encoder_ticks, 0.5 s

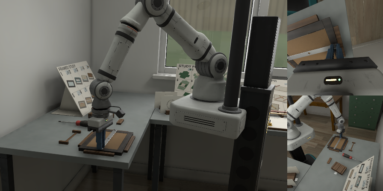R joints -59 50 105 -1 26 50, 325 447 29, 0 -1 -100, -17 99 -1, 8. Torso joints 489. Base. Camera -292 1182 450, 50 -84 -22, -85 -52 5
1372,2612,3243,2042,2343,2617,8,489,0,0,2048

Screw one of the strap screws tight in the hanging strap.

1373,2614,3242,2045,2343,3290,0,489,0,0,2048
